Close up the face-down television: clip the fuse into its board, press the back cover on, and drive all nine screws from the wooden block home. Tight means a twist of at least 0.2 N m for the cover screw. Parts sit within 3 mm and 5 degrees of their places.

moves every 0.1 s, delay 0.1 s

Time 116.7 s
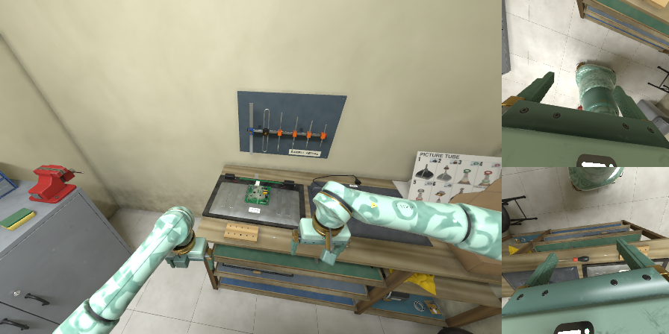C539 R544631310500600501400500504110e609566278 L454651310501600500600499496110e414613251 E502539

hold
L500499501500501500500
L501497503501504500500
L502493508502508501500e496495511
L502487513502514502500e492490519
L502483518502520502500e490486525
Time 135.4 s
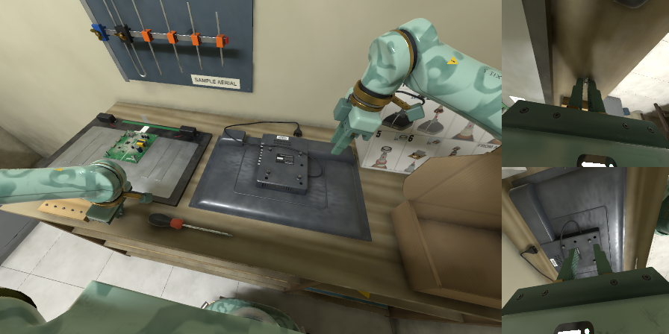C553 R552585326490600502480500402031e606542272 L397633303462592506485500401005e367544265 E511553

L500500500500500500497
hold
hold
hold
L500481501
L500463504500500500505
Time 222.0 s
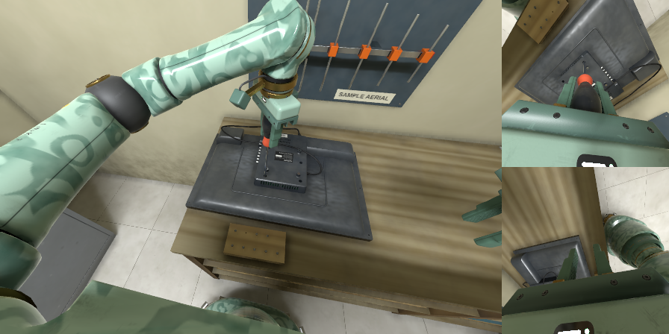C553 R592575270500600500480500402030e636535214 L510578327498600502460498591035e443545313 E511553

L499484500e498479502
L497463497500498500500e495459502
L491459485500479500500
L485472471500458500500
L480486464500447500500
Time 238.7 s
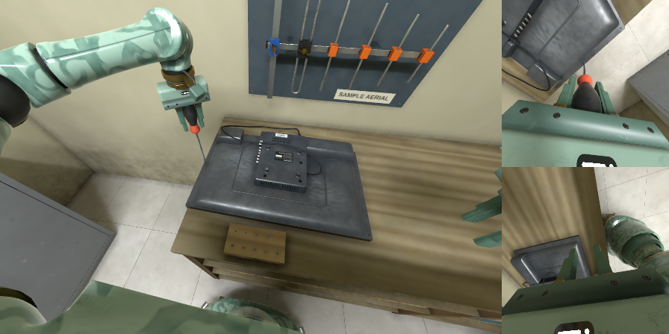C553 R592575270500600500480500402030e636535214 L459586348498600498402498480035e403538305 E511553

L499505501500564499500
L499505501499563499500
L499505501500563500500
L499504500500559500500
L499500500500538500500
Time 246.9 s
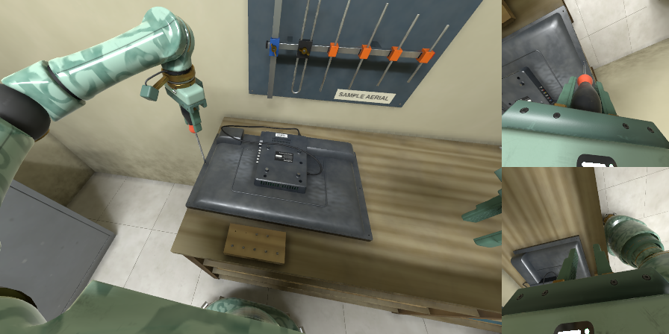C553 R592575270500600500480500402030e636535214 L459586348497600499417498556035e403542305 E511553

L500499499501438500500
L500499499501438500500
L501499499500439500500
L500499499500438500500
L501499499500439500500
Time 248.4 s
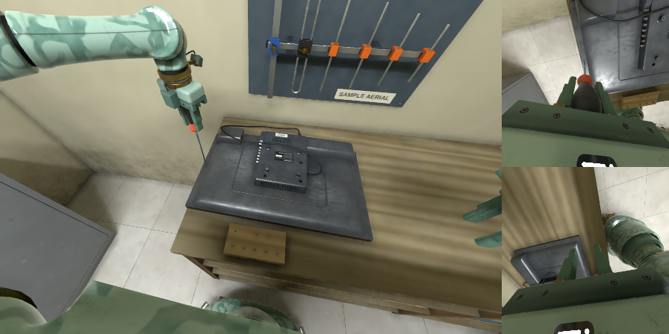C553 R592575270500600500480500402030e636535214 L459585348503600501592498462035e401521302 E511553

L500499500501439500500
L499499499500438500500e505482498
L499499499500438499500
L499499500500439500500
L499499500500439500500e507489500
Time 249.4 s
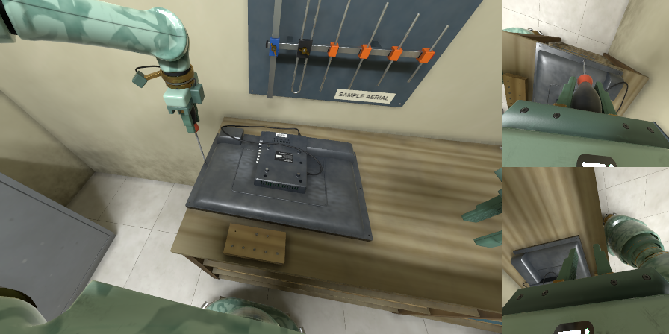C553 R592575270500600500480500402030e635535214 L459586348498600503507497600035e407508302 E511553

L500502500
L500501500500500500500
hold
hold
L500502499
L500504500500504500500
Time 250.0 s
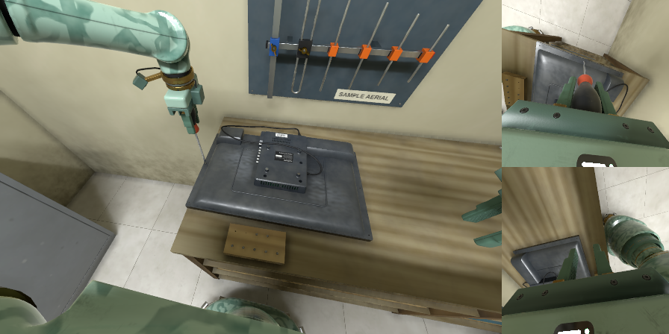C553 R592575270500600500480500402030e636535214 L459587348498600502507498600035e407509302 E511553

L500505500500525500500
L500505500500547500500
L500505500500560500500
L500505500500563500500
L500505500500564500500
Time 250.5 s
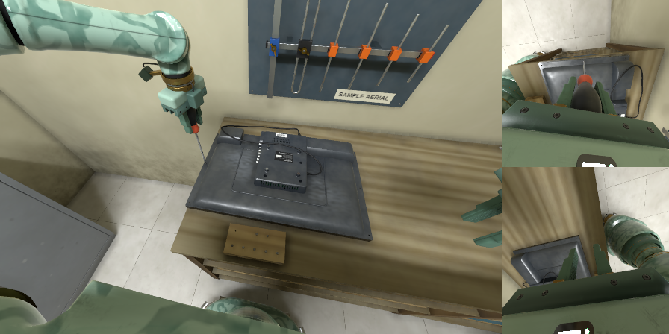C553 R592575270500600500480500402030e636535214 L459587348499600503567498575035e404515303 E511553

L500505500500563500500
L499505500500563499500
L499505500500563499500
L500505500500563500500
L500505500500563500500
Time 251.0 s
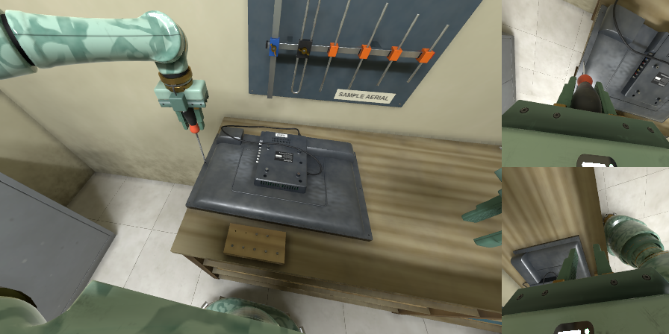C553 R592575270500600500480500402030e636535214 L459587348503600502596498473035e401524303 E511553

L500505499500564500500
L499505499500563499500
L499505499500563499500
L499505500500563499500e500512501
L500505500500564500500
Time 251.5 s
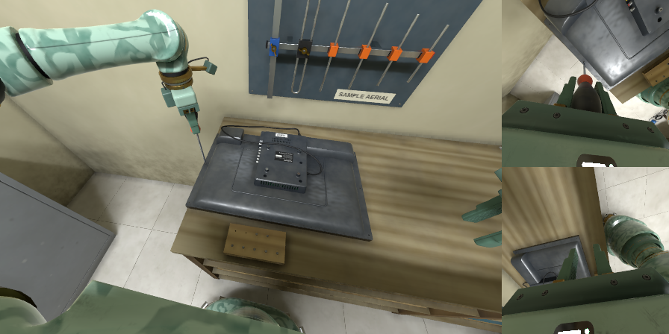C553 R592575270500600500480500402030e636535214 L459587348503600498519498402035e401530304 E511553

L500505499500564500500
L499505499500564500500
L499505500500563499500
L499505500500563499500
L499505500500563500500
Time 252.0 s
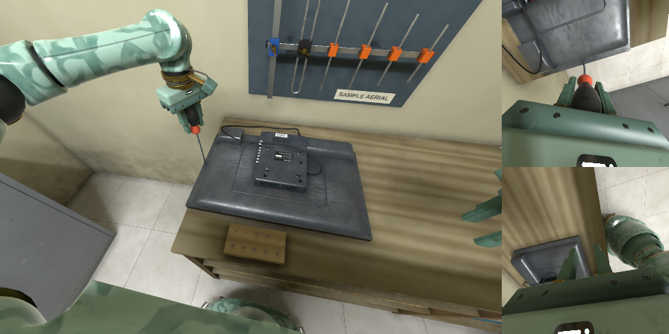C553 R592575270500600500480500402030e636535214 L459587348500600497420498440035e402537305 E511553

L499505500500563500500
L499505500500563500500
L499505500500563500500
L499505501499563500500
L499505501499564500500
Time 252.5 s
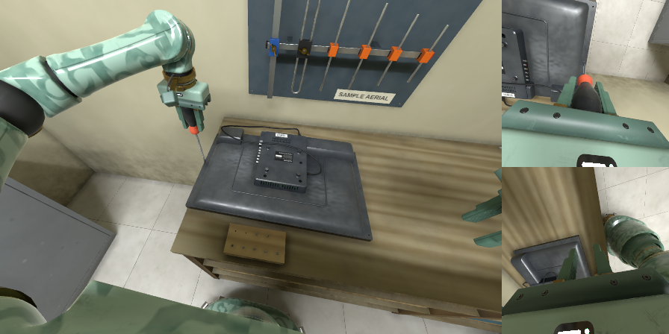C553 R592575270500600500480500402030e635535214 L459587348497600499411497546035e403544305 E511553

L499504500500559500500
L499500500500538500500
L499496500500511500500
L500496500500479500500
L500496499500454500500
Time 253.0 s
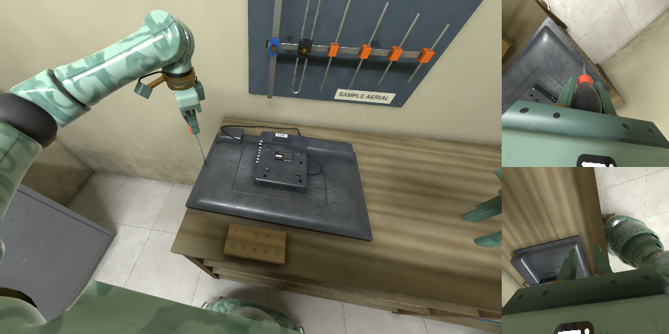C553 R592575270500600500480500402030e636535214 L458586348497600501454498589035e403546304 E511553

L500498498500442500500
L500499499500438500500
L500499499500438500500
L500499499501438500500
L500499499501439500500
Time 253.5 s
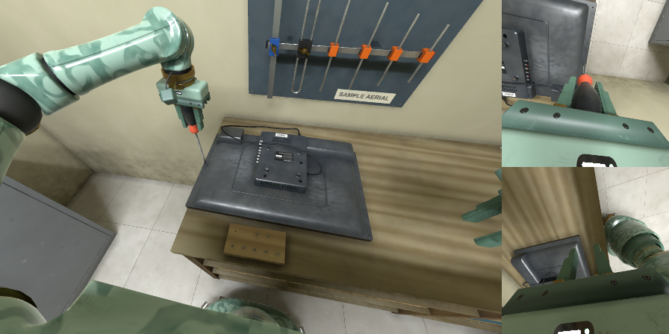C553 R592575270500600500480500402030e636535214 L459586348498600498400498504035e402538304 E511553

L501499499500438500500
L501499499500439500500
L501499500500438500500
L500499500500439500500
L500499500500439500500
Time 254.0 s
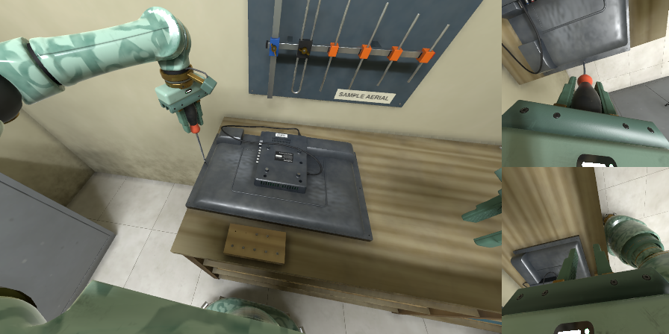C553 R592575270500600500480500402030e636535214 L459586348501600498453498412035e401532304 E511553

L500499500500439500500
L501499500500439500500
L500499500500438500500e500484498
L500499499500438500500
L500499500500438500500
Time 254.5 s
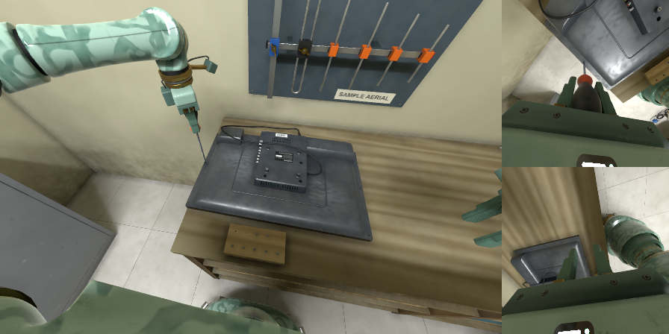C553 R592575270500600500480500402030e636535214 L459586348503600500558498419035e401525303 E511553

L500499500500438500500
L500499500500439500500
L499499500501438500500
L499499500501438500500
L499499499500439500500e507481499
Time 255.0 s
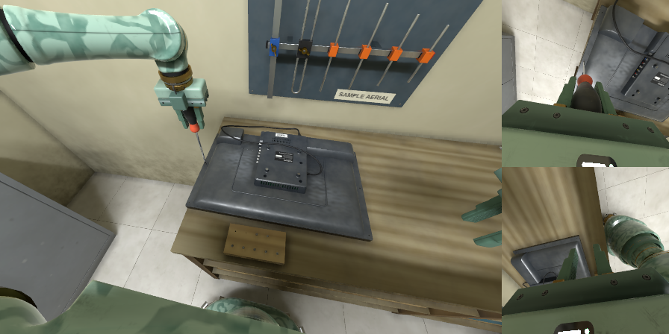C553 R592575270500600500480500402030e636535214 L459586348501600503599498516035e402518302 E511553

L499499499500438500500
L500498499501438500500
L500499499501438500500
L499499499500443500500
L499500500500463500500
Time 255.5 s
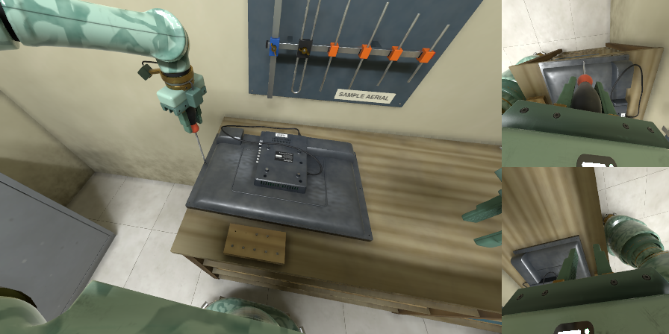C553 R592575270500600500480500402030e636535214 L459586348498600503529498596035e407508302 E511553

L500501500
L500502499
L500502499500500500500
hold
hold
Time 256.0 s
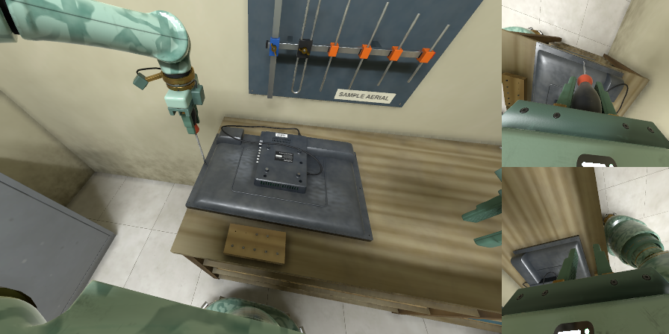C553 R592575270500600500480500402030e636535214 L459587348497600502507498600035e408508302 E511553

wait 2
L499502500
L499504500500504500500
L500505500500524500500
L500505500500547500500
L500505500500560500500
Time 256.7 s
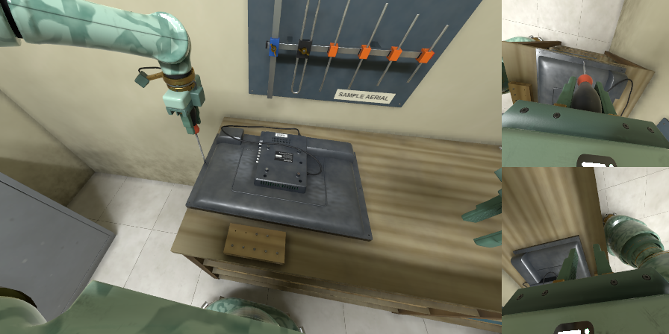C553 R592575270500600500480500402030e635535214 L459587348498600503539498592035e406511302 E511553

L499505500500563499500
L500505500500563499500
L500505500500562500500e493516501
L500505500500563500500
L500505500500563500500
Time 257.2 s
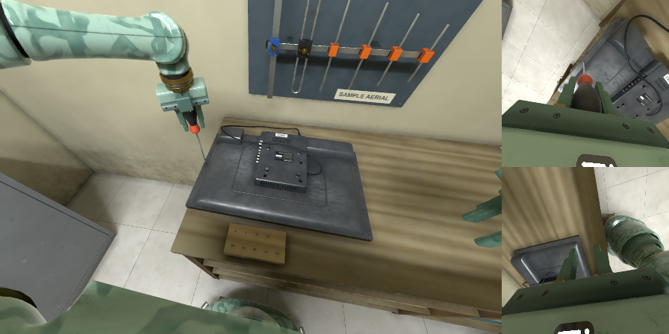C553 R591575270500600500480500402030e635535214 L459586348501600503600498506035e402519302 E511553

L500505500500563499500
L499505500500564499500
L500505499500564499500
L500505499500563500500
L500505499500563500500
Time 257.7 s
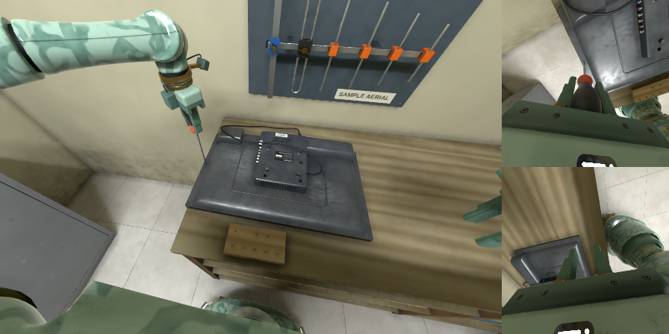C553 R592575270500600500480500402030e635535214 L459587347503600500549499413035e401527303 E511553

L499505500500563499500e500513501
L499505500500564499500
L499505499500564499500
L499505500500563500500
L499505500500563500500
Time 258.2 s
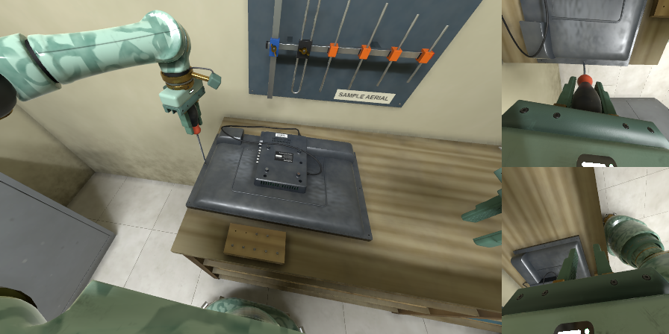C553 R592575270500600500480500402030e635535214 L459587348501600497444498417035e402533304 E511553

L499505500500564500500
L499505500500563499500
L499505500500562499500
L499505500500563500500
L499505500500564500500
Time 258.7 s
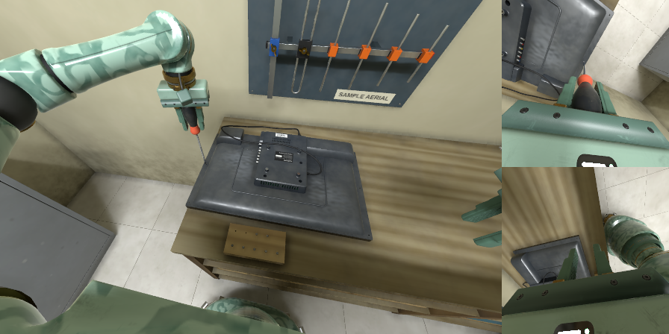C553 R592575270500600500480500402030e636535214 L459587348497600498401497514035e403540305 E511553

L499505501499564500500
L499505501499563499500
L499504501500559499500
L499500500500538500500
L499496500500512500500
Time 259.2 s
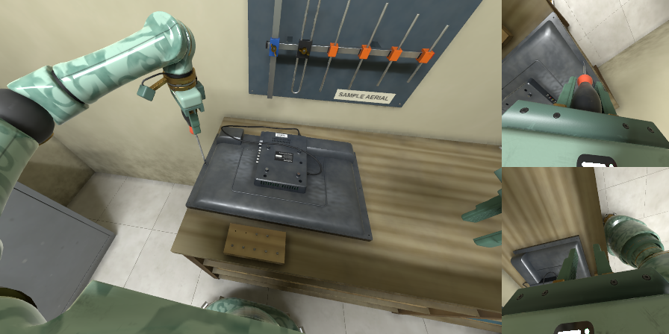C553 R592575270500600500480500402030e636535214 L459587348497600501456498590035e404546305 E511553

L500496499500479500500
L500496499501453500500
L500498499501441500500
L500499499500439500500
L500499499500439500500
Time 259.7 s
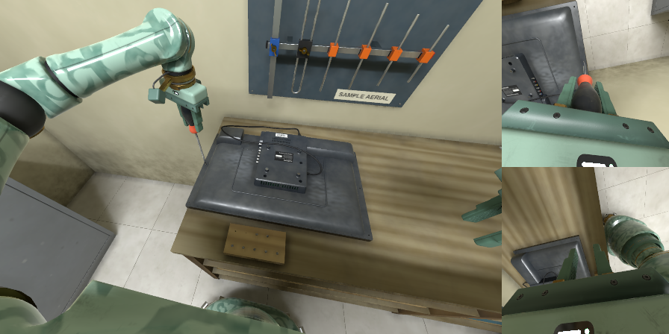C553 R592575270500600500480500402030e636535214 L459586348497600498407498536035e403540305 E511553

L500499499500438500500
L500499499500438500500
L500499499500439500500
L501499499500438500500
L501499499500439500500
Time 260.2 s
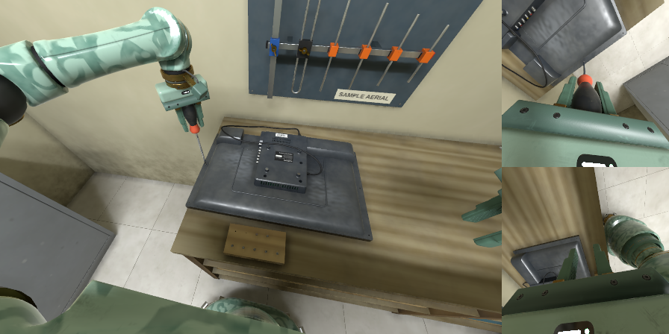C553 R592575270500600500480500402030e636535214 L459586347500600497427498432035e402534304 E511553

L501499500500439500500e498484498
L500499500500438500500
L500499500500438500500
L500499500500438500500
L500499500500438500500
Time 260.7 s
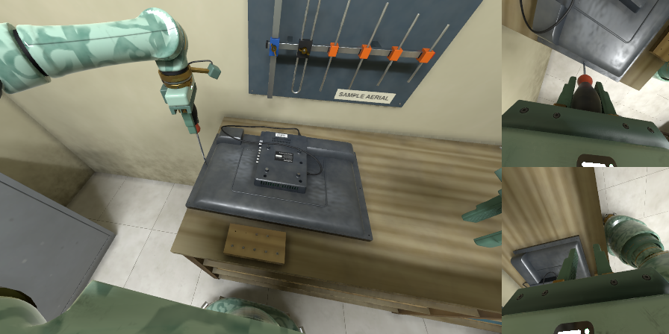C553 R592575270500600500480500402030e636535214 L459586348503600499528498404035e401527303 E511553

L500499500500438500500
L500499500500439500500
L500499500500439500500
L500499500500439500500e505483499
L499499500500438500500
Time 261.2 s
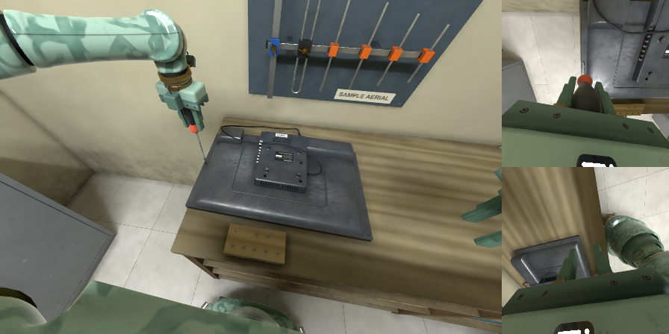C553 R592575270500600500480500402030e636535214 L459587348503600502599498483035e401520302 E511553

L499498500500438500500
L499499499500438500500
L500499500500438500500
L499499499500439500500e506491500
L499499499500439500500
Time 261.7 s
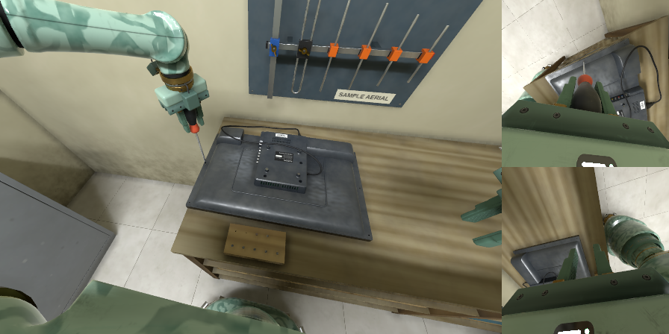C553 R592575270500600500480500402030e635535214 L459586348499600503558498581035e405512302 E511553

L499500499500443500500
L500499500501463500500
L500500499500485500500
L499502499500497500500
L499503500
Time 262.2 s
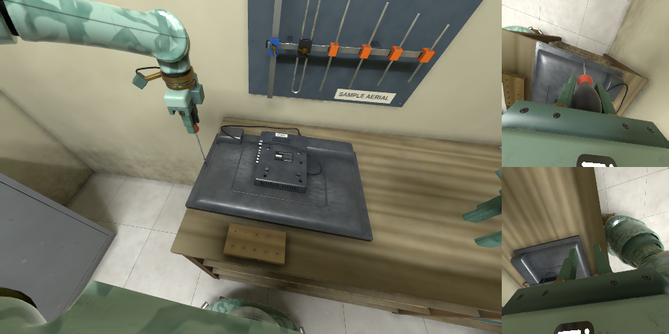C553 R592575270500600500480500402030e636535214 L459587348498600502507498600035e407509302 E511553

hold
hold
hold
L500502499
L500504500500504500500
L500505500500523500500
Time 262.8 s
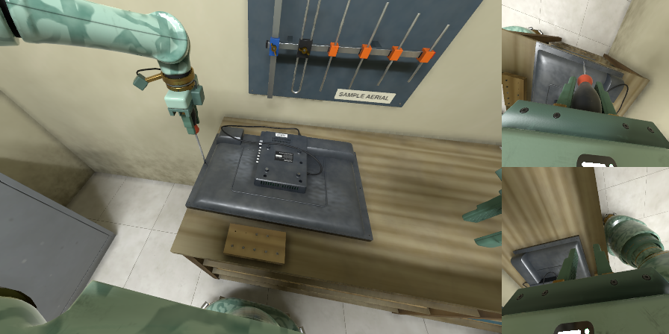C553 R592575270500600500480500402030e636535214 L459587348498600502509498600035e407509302 E511553

L500505500500545500500
L500505500500557500500
L500505500500559500500
L500505500500560500500
L500505500500559500500
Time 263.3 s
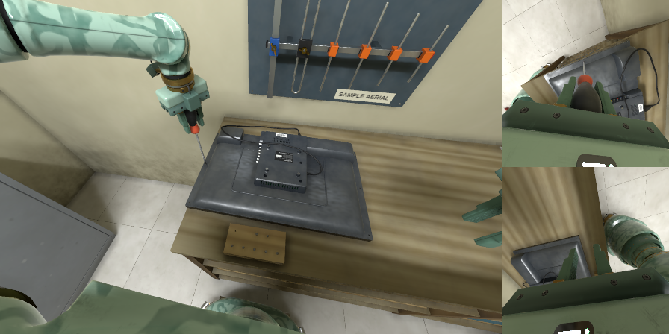C553 R592575270500600500480500402030e635535214 L459587348500600504585498553035e403517303 E511553

L499505500500559499500e493515500
L499505500500559499500
L500505500500560500500
L501505500500559500500
L500505500500559500500
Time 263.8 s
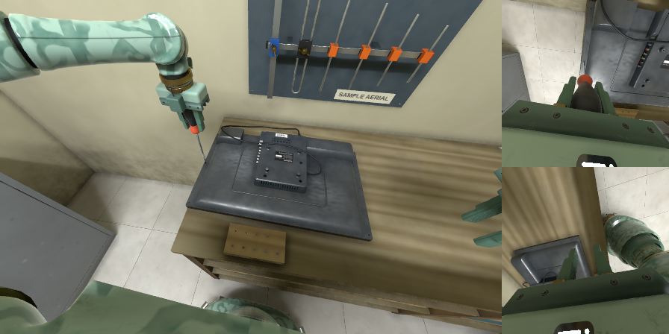C553 R592575270500600500480500402030e635535214 L459587348503600501589498454035e401524303 E511553

L499505499500560499500
L499505499500560499500
L500505499500560499500
L500505500500559500500
L499505499500559500500
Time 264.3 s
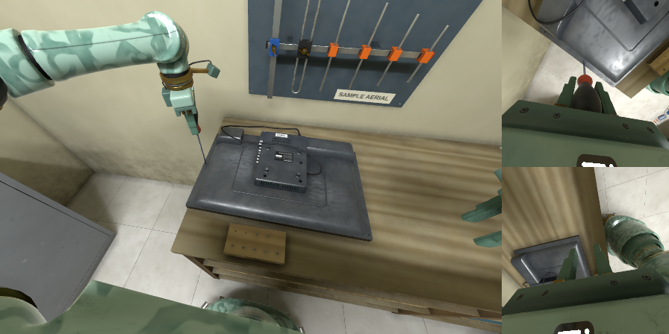C553 R592575270500600500480500402030e635535214 L459587348502600498503498400035e401531304 E511553

L499505499500559499500
L499505500500560499500e501512501
L499505500500560500500e503511502
L499505500500561500500e502513501
L499505500500561500500
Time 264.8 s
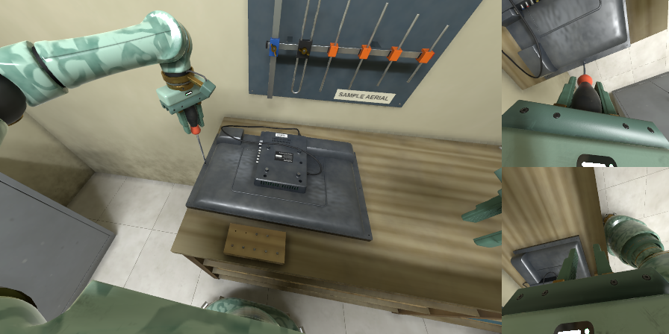C553 R592575270500600500480500402030e635535214 L459587348499600497415498447035e402536305 E511553

L499505500499556500500
L499505500500537500500
hold
hold
hold
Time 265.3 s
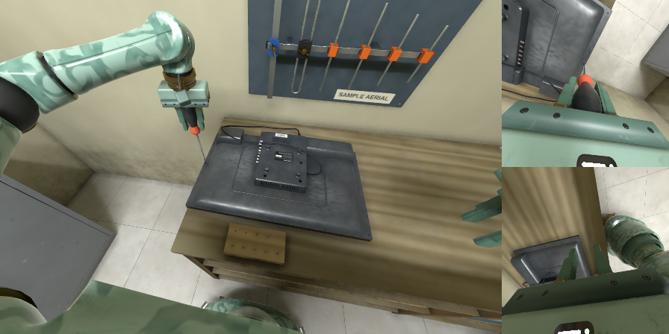C553 R592575270500600500480500402030e635535214 L459587348498600498400498496035e403539305 E511553

L501484497
L503466492500499500500
L509465480500481500500
L515480467500461500500
L519491461500451500500
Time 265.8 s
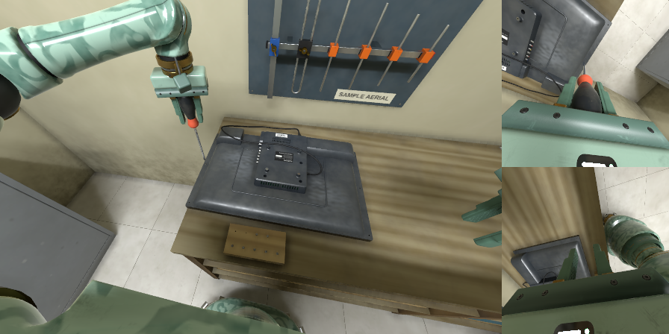C553 R592575270500600500480500402030e636535214 L462576340498600498404498471035e401530304 E511553

L520495460499448499500
L520497459499448499500
L520498459499448499500
L520498460499449500500
L520498460499449500500
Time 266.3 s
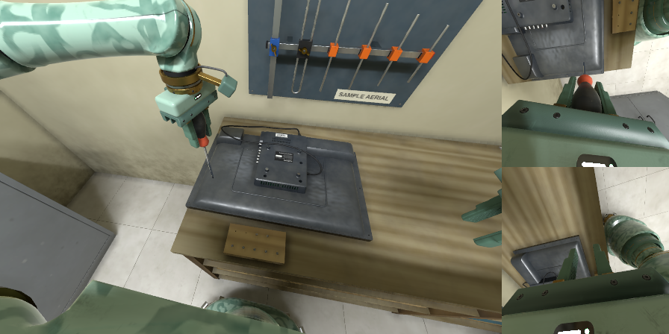C553 R592575270500600500480500402030e636535214 L472575319502600498466499406035e401520302 E511553

L521498459500448500500
L520498459500448499500
L520497460499449499500
L520498459499448499500e524465496
L520498460499449500500
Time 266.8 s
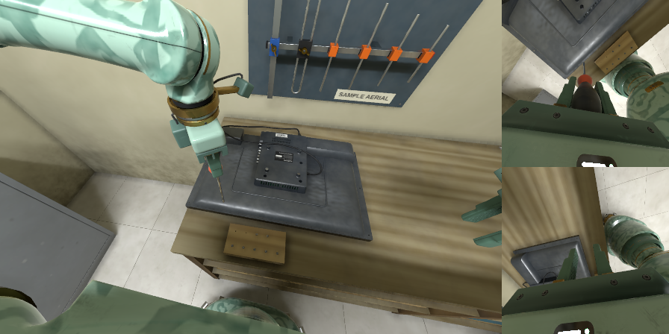C553 R592575270500600500480500402030e636535214 L482575299503600500555498416035e410505301 E511553

L519498462500452500500
L512499475500469499500
L505499490500487499500
hold
hold
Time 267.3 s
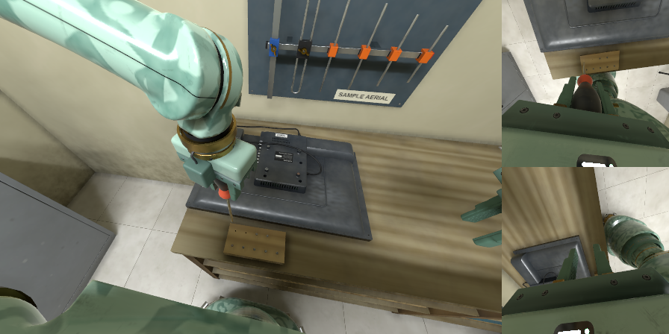C553 R592575270500600500480500402030e636535214 L487574288503600502586498450035e419495299 E511553

hold
hold
B499501496
B497503486
B494507472
